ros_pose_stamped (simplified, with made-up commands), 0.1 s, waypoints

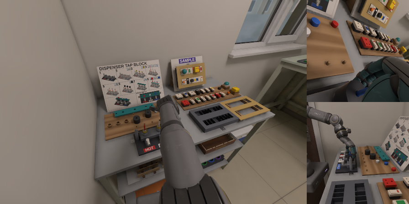R 423 -42 77, 1 0 -100, 68 -73 1, 36, tips 12 14 104, 17 62 105, 3 63 106. Camera 24 142 538, 77 -15 -62, -20 -98 0
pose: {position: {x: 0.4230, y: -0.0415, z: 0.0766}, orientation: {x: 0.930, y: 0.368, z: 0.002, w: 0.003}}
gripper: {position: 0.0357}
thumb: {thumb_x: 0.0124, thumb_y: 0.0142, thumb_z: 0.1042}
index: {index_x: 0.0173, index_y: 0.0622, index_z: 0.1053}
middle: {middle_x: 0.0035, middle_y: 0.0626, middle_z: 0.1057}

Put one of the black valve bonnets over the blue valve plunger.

pose: {position: {x: 0.4223, y: -0.0402, z: 0.0770}, orientation: {x: 0.882, y: 0.472, z: -0.001, w: 0.000}}
gripper: {position: 0.0370}
thumb: {thumb_x: 0.0124, thumb_y: 0.0131, thumb_z: 0.1042}
index: {index_x: 0.0173, index_y: 0.0633, index_z: 0.1053}
middle: {middle_x: 0.0035, middle_y: 0.0637, middle_z: 0.1057}
